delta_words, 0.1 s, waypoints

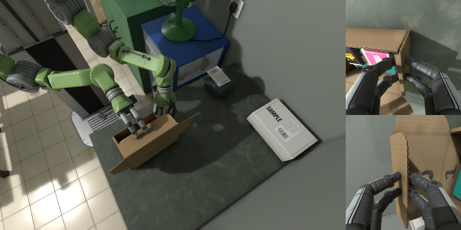R -101 581 194, 57 29 -77, -17 96 24, 0, tips 18 -10 145, 18 5 145, -18 6 146, -18 -11 146. L -19 736 321, 2 90 -44, 84 23 50, 5, tips 18 10 146, 18 -11 147, -18 -12 146, -18 9 146. Base. Camera 799, 2 91 42, 100 -2 0

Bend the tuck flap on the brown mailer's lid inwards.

R up 15 tipaway 8 tipleft 7t500499500i500501500m500501500r500499500 L right 0 tipaway 0 close 5t500501500i500499500m500499500r500501500 B500501500
